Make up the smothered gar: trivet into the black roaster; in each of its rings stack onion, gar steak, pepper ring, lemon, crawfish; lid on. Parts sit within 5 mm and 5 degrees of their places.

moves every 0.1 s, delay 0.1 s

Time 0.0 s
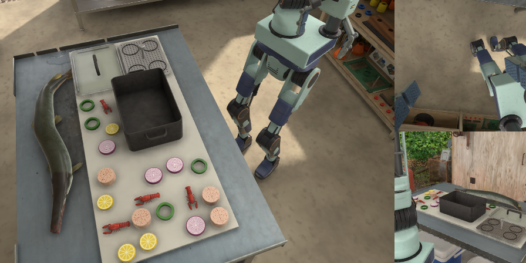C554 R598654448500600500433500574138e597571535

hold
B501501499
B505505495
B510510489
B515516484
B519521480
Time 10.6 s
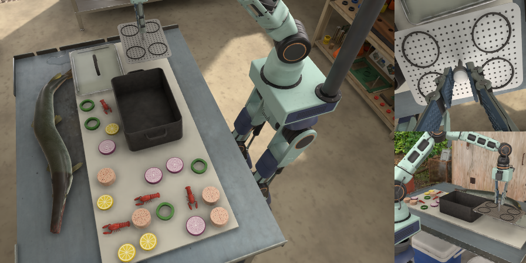C554 R449684511500600500467500595025e521593460

R507495445
R507499444499499499500
R507499444499499499500
R507499445499498500500e517492479
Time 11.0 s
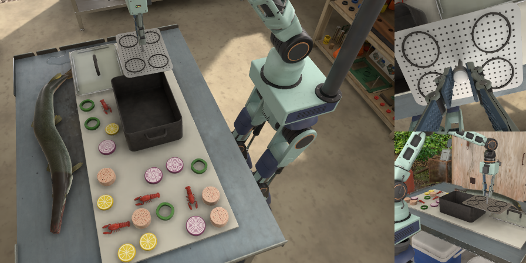C554 R452683487500600501466499594025e530587449

R507498445
R507498445
R506498445500499499500
R507499445
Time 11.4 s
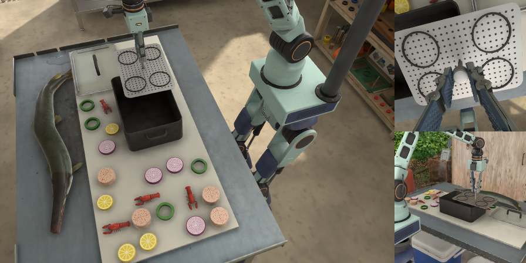C554 R455683463500600501465499594025e537585441

R507499446499499500500
R506499457
R504498468499499500500
R501499483
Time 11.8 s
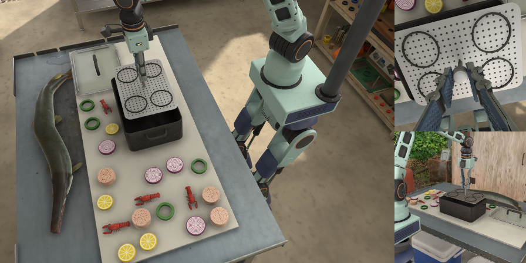C554 R457683442500600501464499593025e541584436

hold
hold
hold
R501498500
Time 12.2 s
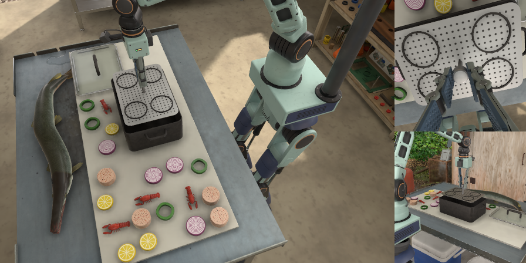C554 R457683439500600500463500593025e541584436

hold
hold
R501498501
hold
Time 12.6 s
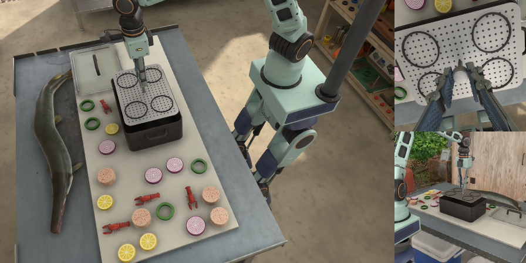C554 R457683439500600500463500593025e541584436

hold
hold
R499504499
R498509500500500499500
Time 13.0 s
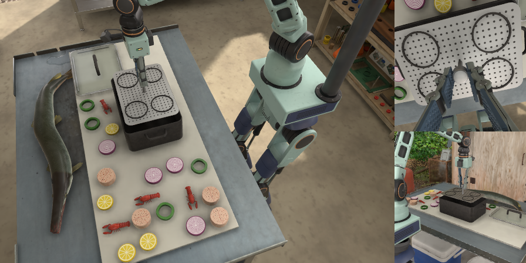C554 R458683439500600500464500593025e541584436

R498513500e493506493
R499513500
R501515499
R500518500
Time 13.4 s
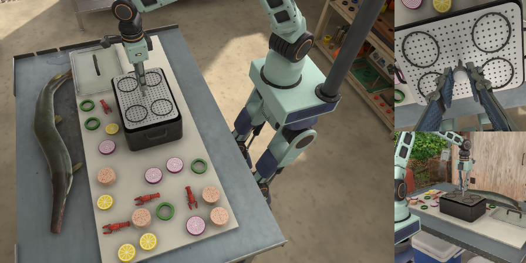C554 R457689439501600500463500593025e538587434

R500529501
R500538500
R501539499
R500534500
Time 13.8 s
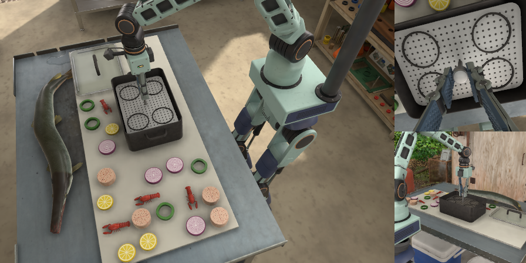C554 R457704439501600500463500593025e532591431

R501523500
R501515500500500500519
R500507500
hold
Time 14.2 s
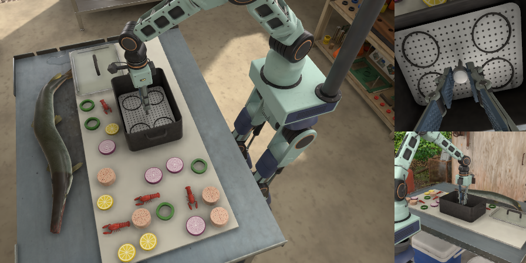C554 R457714439501600500464501593027e529594430

hold
hold
hold
hold
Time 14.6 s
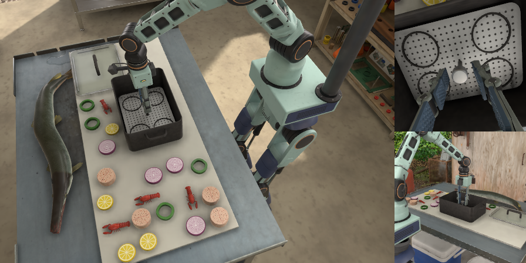C554 R457714439501600500464500593044e529594430

R500501500
hold
R500500500
hold
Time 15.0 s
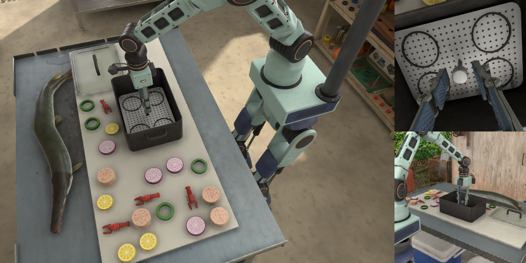C554 R457714439501600500464500593044e529594430

hold
hold
R499500500
hold
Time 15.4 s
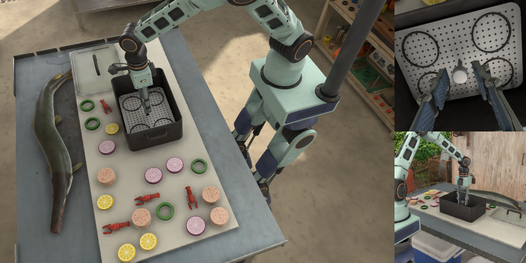C554 R457714439501600500464500593044e529594430

hold
hold
R500490500
R499478499
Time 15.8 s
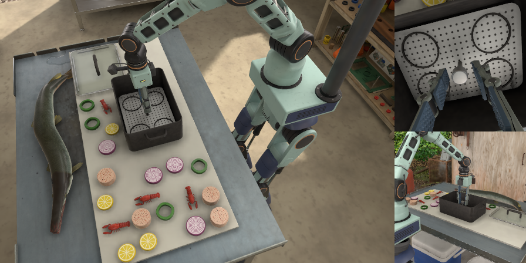C554 R457714439501600500464500593044e529593431

R495466494e512492499
R489459487500498500532
R481462477500493500500
R473470470500489501500
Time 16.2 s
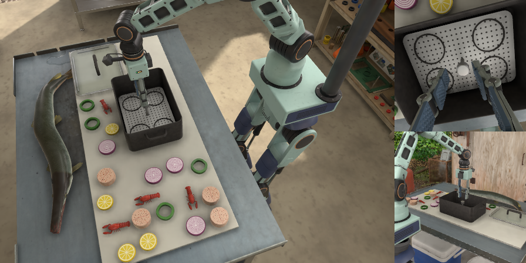C554 R453698435501600500461500592047e533591430

R468480464500485502500
R466487462499483502500
R465494461498482501500
R466503463498482502500
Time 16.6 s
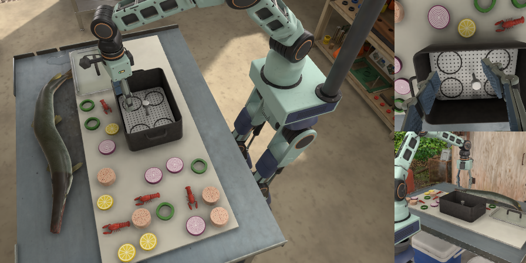C554 R440690420499600499442500581076e524599427

R471520468499485502500
R478536474499489502500
R482547480499493501500e481532489
R486547485499496501500e484530490
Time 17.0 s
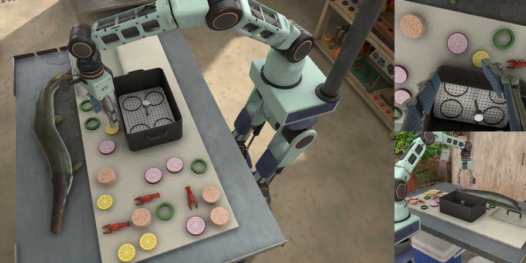C554 R429700407498600498426500568076e514613423

R490540489499498501500
R493529492
R496515496
hold
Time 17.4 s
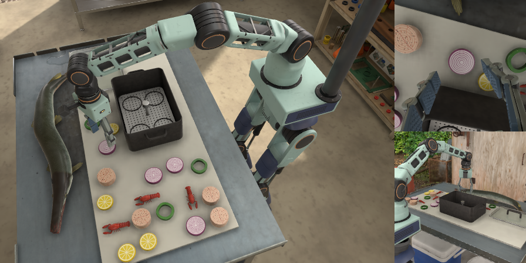C554 R425716403498600497425500566076e509622421

R500500500
R500500500
R500502500
R500509502
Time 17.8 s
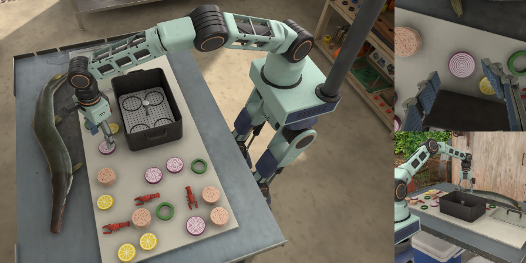C554 R424716403497600497425500566076e510622421

R500517503
R500524502
R501525501
R501520501
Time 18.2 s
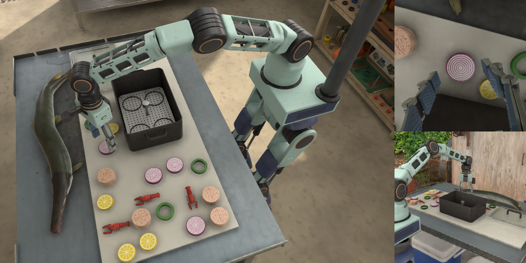C554 R424724403497600497425500566076e508625421

R500512500500500501478
R500506500
R500503499
hold
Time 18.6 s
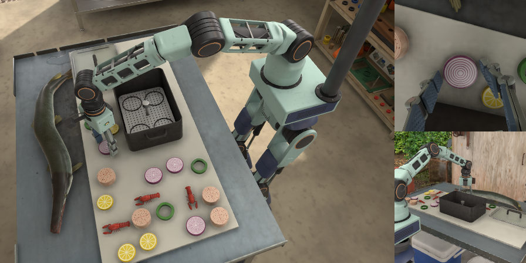C554 R425729403497600497425500566058e508626421

hold
hold
R500490501
R501478501
